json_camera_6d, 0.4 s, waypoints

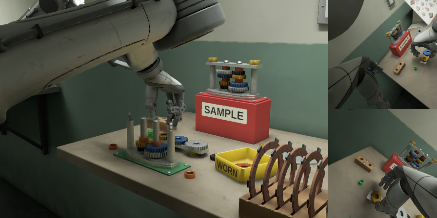R 0 35 925, 1 97 22, 70 -17 70, 43, tips 14 21 134, 26 81 135, 6 81 135, -11 43 71. L -164 -126 1058, 1 97 22, -92 10 -38, 104, tips 9 10 133, 25 -112 135, 6 -113 135, -11 -113 131. Camera 303, -1 -97 -23
{"right": {"position": [0.000, 0.035, 0.925], "rotation": [-0.718, -0.148, 0.680, 0.696, -0.168, 0.698], "gripper": 0.043, "thumb": [0.014, 0.021, 0.134], "index": [0.026, 0.081, 0.135], "middle": [0.006, 0.081, 0.135], "ring": [-0.011, 0.043, 0.071]}, "left": {"position": [-0.164, -0.126, 1.058], "rotation": [0.393, 0.201, -0.897, -0.919, 0.098, -0.381], "gripper": 0.104, "thumb": [0.009, 0.010, 0.133], "index": [0.025, -0.112, 0.135], "middle": [0.006, -0.113, 0.135], "ring": [-0.011, -0.113, 0.131]}}

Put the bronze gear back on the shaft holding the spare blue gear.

{"right": {"position": [0.000, 0.054, 0.929], "rotation": [-0.718, -0.149, 0.680, 0.696, -0.168, 0.698], "gripper": 0.043, "thumb": [0.014, 0.021, 0.134], "index": [0.026, 0.080, 0.136], "middle": [0.006, 0.080, 0.135], "ring": [-0.011, 0.044, 0.070]}, "left": {"position": [-0.164, -0.126, 1.058], "rotation": [0.393, 0.202, -0.897, -0.919, 0.099, -0.380], "gripper": 0.104, "thumb": [0.009, 0.010, 0.133], "index": [0.025, -0.112, 0.135], "middle": [0.006, -0.113, 0.135], "ring": [-0.011, -0.113, 0.131]}}
